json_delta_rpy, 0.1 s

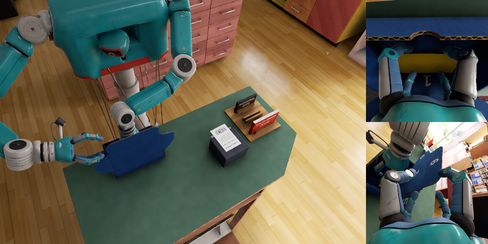R 484 -204 232, 9 94 -33, 99 -7 10, 60, tips 0 -37 123, 36 0 123, 0 37 123, -36 0 123. L 433 -94 30, 20 0 -98, -71 69 -14, 74, tips 0 44 123, 44 0 123, 0 -44 123, -44 0 124. Base. Camera 954 -132 918, -53 26 -81, 43 90 1

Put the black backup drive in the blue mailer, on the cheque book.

{"left": {"position": {"x": -0.1, "y": -1.1, "z": 14.4}, "grip": 0.52, "thumb": {"thumb_x": 0.0, "thumb_y": -1.0, "thumb_z": 0.0}}}
